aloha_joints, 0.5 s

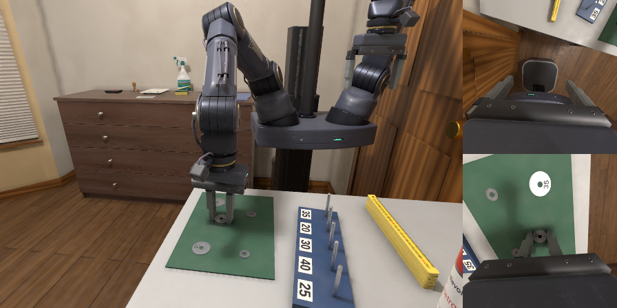R joints 20 54 4 66 -27 57 15, 579 -371 817, -1 0 -100, -31 -95 0, 29. L joints -49 22 -14 97 -11 73 40, 376 26 1072, 0 0 -100, 0 -100 0, 110. Torso joints 508. Camera 1047 -363 1149, -93 3 -37, 3 100 0
[-0.853, 0.390, -0.246, 1.697, -0.200, 1.277, 0.694, 1.00, 0.349, 0.944, 0.077, 1.155, -0.478, 0.993, 0.268, 0.26, 0.508]

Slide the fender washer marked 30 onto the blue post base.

[-0.853, 0.390, -0.246, 1.697, -0.200, 1.277, 0.694, 1.00, 0.226, 0.880, 0.087, 1.076, -0.450, 1.166, 0.323, 0.00, 0.508]
